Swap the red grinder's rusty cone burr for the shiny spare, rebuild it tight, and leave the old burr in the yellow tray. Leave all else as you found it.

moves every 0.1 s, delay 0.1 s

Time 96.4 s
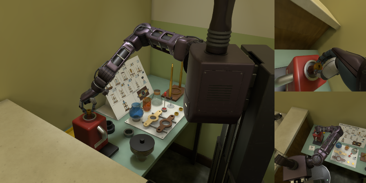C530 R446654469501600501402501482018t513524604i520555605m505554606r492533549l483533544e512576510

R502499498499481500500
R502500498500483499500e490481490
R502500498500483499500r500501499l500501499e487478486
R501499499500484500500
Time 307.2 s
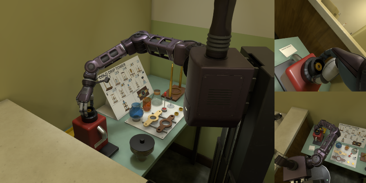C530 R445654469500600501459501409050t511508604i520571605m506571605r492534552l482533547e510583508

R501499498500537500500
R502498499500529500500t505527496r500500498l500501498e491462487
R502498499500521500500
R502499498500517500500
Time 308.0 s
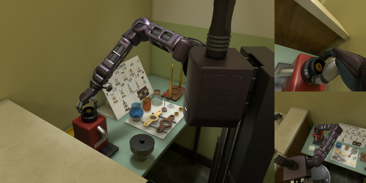C530 R445654469501600500408500460050t511507604i520570605m505570605r492534548l482535544e511570508

R502499498501537500500
R502499498501549500500
R501499498500554501500
R501499497501551501500e476507480
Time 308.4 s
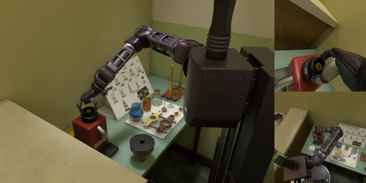C530 R445654469501600500400501505050t512508604i519571605m505570605r492535547l481535543e512579509

R501499497501543500500
R501499497501531500500e481499482
R501498498501516500500
hold
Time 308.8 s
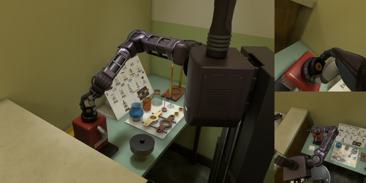C530 R446654469500600500420500560050t512508604i519571605m504570605r492535547l481536543e504581502

hold
R500499498500509500500
R500499497500518500500
R500499497501523500500
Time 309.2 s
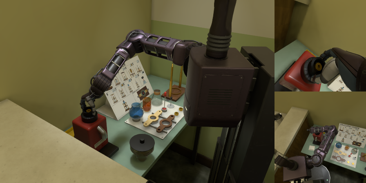C530 R446654469500600500425500566050t513508604i519571605m504570605r492535547l481536543e503581501

R500499497501523499500
R500499498501524499500e478468468
R500498498500524500500e479467466
R500498498501524500500e483478469
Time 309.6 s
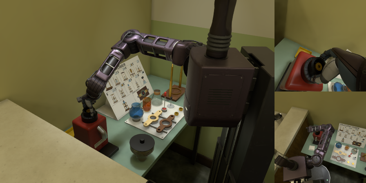C530 R446654469500600500449500586050t512508604i519571605m504570605r492535547l481536543e496577493

R500498498501524500500e487486473
R501498499501524499500e488488473
R501498499500525500500e490493477
R501498499500525500500e491495478
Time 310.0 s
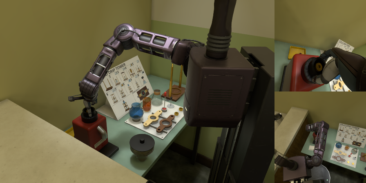C530 R445654469500600500478500598050t509508604i520571605m505571605r492535547l481536543e491570482

R501498499500524500500t511526496m499485497r500501500
R501498498501519499500e494500484
R501498498500513499500t515526496
R501499499500497501500e501500503
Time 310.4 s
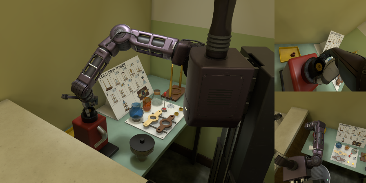C530 R445654469500600500508500600050t506508604i521570606m506571605r492536547l481536543e488569475

R501499499500494501500t517526495m499484497
hold
hold
hold
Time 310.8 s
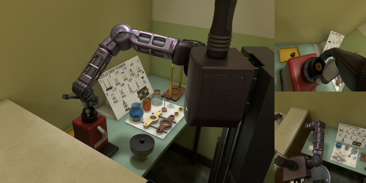C530 R446654469499600500505500600050t509508604i521570606m506570605r492536547l481536543e488569476

R500499499500501500500t511519498i497490499m499490498
R500499499500500500500t503506500i499497500m500497500
Rt500499500i500501500m500501500
R500498499500501500500t500497500i500503500m500503500
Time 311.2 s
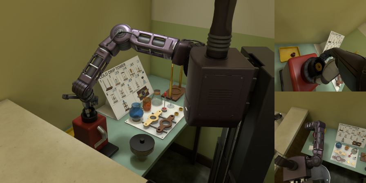C530 R446654469500600500504500600052t508507604i521571605m506571605r492536547l481536543e488569476

R500491499500498500500t501494500i500505500m500505500
R501485499500492500500t503485499i500515499m500515499r500500501l500500502
R501484499500477500500t503489500i500510500m500511500r500498505l500499503
R502489499500463500500t503495500i499505500m500505500r500499504l501498505
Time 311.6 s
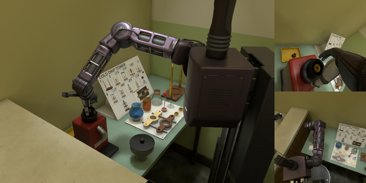C530 R445650468500600500497500600074t510496604i521583605m506582605r492536548l481535544e489567477

R502492500500452500500i499499500r500499505l500499503
R502493499500449500500r500499504e524497541
R501493498500447500500l500500501e530513551
R501493498500447500500r500500502l501499503e537527557
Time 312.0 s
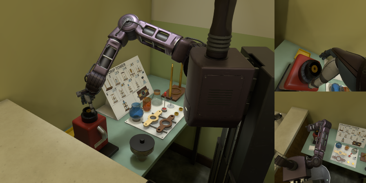C530 R446647468500600500437500578076t512495604i520583605m506584605r492534554l481534547e496562488

R501494499500447500500e540531552
R501493500500448500500l500500501e539526542
R500494500500448501500l500499500e534517531
R500494500499449500500e525507520
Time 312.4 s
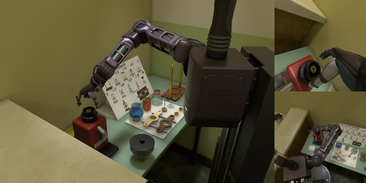C530 R446645468501600501401501516076t512495604i520584605m506584605r492534555l482533550e510572507

R500495500499455500500
R500495499499461500500
R500495499500466501500l500501500
R499495499500467501500
